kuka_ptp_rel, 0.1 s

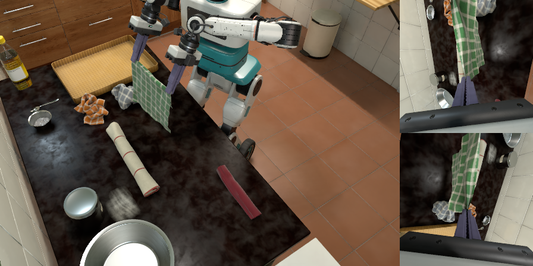R joints 119 35 -88 117 -90 100 6, 454 -141 1046, 49 -13 -86, 83 -23 50, 3. L joints 128 34 -105 106 97 -71 -33, 519 90 1046, 50 -13 -86, -83 23 -51, 2. Torso joints 275. Base. Camera 1216 708 1897, -53 -37 -77, -57 82 0

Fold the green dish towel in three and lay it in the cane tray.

R: PTP_REL {A1 0.39, A2 2.35, A3 0.70, A4 -0.22, A5 -0.77, A6 -0.52, A7 -4.28}
R: GRIP(0.5)
L: PTP_REL {A1 1.13, A2 -1.92, A3 0.46, A4 -0.45, A5 -0.55, A6 -0.89, A7 3.53}
L: GRIP(0.0)
